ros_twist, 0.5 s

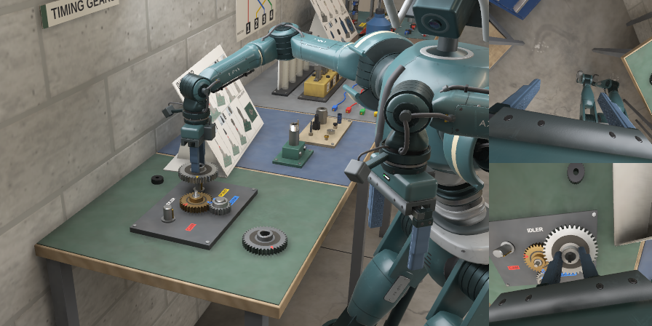R 446 -408 89, 0 1 -100, -54 -84 -1, 31. L 318 344 287, 0 0 -100, 0 -100 0, 110. Base. Camera 767 1049 789, -27 -87 -42, -96 29 0

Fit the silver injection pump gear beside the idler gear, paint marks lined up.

right_twist: {linear: {x: -0.001, y: -0.001, z: -0.024}, angular: {x: 0.00, y: 0.00, z: 0.00}}
right_gripper: {position: 0.000}
left_twist: {linear: {x: 0.000, y: 0.000, z: 0.000}, angular: {x: 0.00, y: 0.00, z: 0.00}}
left_gripper: {position: 0.110}
cmd_vel: {linear: {x: 0.000, y: 0.000}, angular: {z: 0.000}}
